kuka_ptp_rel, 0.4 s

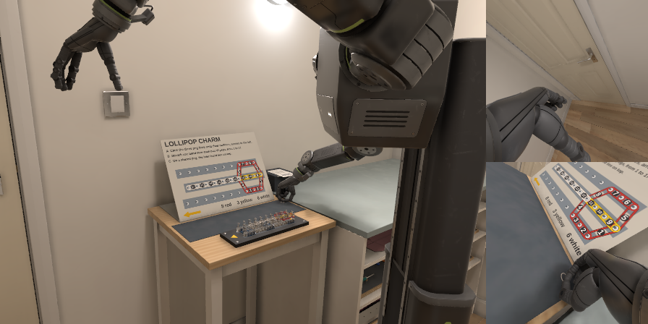R joints -40 29 44 73 87 -44 -58, 165 -597 0, 2 7 -100, 97 -25 0, 0, tips 14 35 91, 16 44 92, 5 36 60, -8 34 53, -18 33 49. L joints 123 28 -112 98 83 -67 72, 569 70 460, 0 0 -100, -100 0 0, 81, tips 13 10 103, 18 -89 104, 3 -89 105, -11 -90 102, -24 -88 86. Torso joints 859. Base. Camera 238 682 466, 7 -97 -23, -100 -8 1

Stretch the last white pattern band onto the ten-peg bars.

R: PTP_REL {A1 -1.72, A2 -0.39, A3 0.87, A4 2.16, A5 -0.08, A6 -0.28, A7 1.12}
R: SET_middle({middle_x 0.1, middle_y 0.1, middle_z -3.3})
R: SET_ring({ring_x 0.1, ring_y -0.1, ring_z -2.1})
R: SET_little({little_x -0.1, little_y 0.0, little_z -2.5})
L: PTP_REL {A1 0.02, A2 0.10, A3 -0.01, A4 0.08, A5 -0.02, A6 0.02, A7 0.00}
